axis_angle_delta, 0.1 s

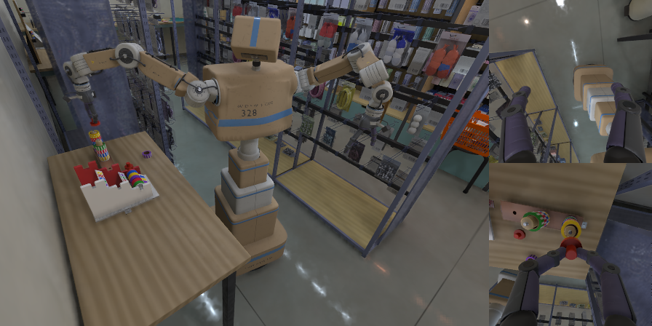R -243 -720 198, 0 0 -100, -94 -35 0, 11, tips 0 -13 145, 0 15 146. L 453 280 235, 0 0 -100, 0 -100 0, 126, tips 0 75 146, 0 -74 147. Base. Camera 1016 -545 772, -71 37 -60, 42 90 5

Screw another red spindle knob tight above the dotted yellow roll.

right position: 0.6 -1.2 -1.2; rotation: 0.47 -0.67 0.58 0.1; gripper: 0.0; thumb: 0.0 2.0 -1.0; index: 0.0 -3.0 -1.6
left position: 0.0 0.0 0.0
base: 0.0 0.0 0.0
